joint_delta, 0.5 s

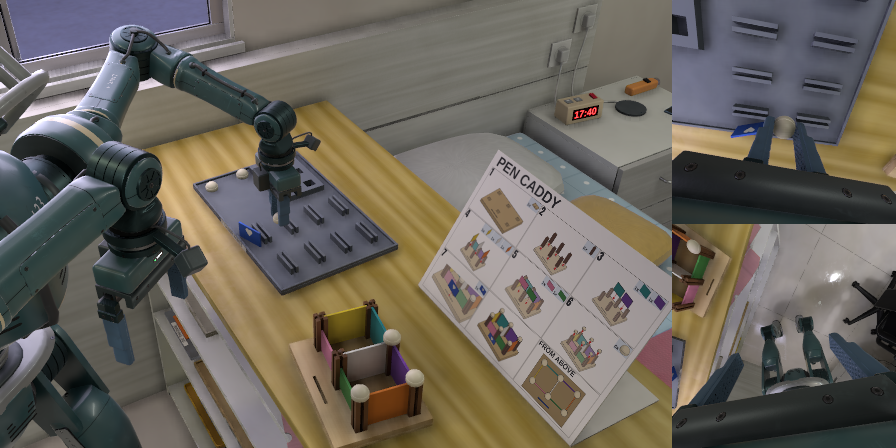R joints 125 21 -89 100 -55 97 -98, 351 -27 332, 0 0 -100, 0 -100 0, 110. L joints 61 112 -75 117 94 -75 55, 256 515 92, 0 0 -100, 76 -65 0, 25. Torso joints 409. Base. Camera 799 -563 980, -29 74 -60, 93 37 1

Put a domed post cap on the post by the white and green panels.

L503299610520458373692475 B500500500
